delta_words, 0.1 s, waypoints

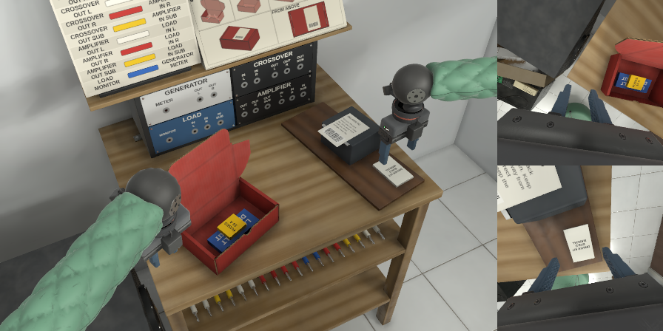R 319 881 861, 0 100 0, 86 0 51, 81. L -213 797 528, -12 99 12, 70 0 72, 34. Base. Camera 968, -4 73 69, 100 6 0

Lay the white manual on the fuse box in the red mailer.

R left 2 down 56 away 2 L down 1 near 1 tipleft 1 B500500500
